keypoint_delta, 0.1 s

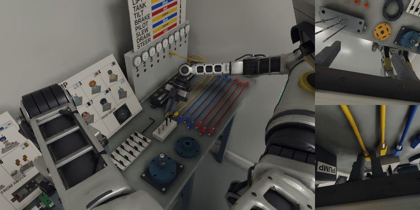R 28 718 751, -39 77 -50, 79 0 -61, 15. L -167 418 233, 0 100 0, 57 0 82, 110. Base. Camera 735, -3 67 74, 100 4 0

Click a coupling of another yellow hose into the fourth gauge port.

R503476501511502495487502513 B500500500
